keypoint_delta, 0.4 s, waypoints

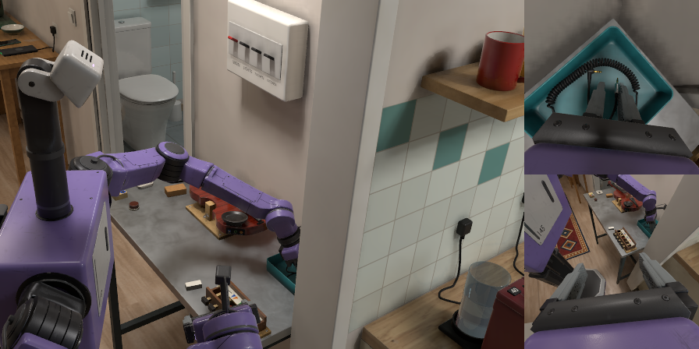R -45 755 817, -15 54 83, 95 -16 28, 94. L 186 1096 1363, 47 87 -14, -29 0 -96, 26. Base. Camera 1123, 2 49 87, 100 -5 0

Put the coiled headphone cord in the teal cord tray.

R500500500 L483441506492501478505501522 B500500500
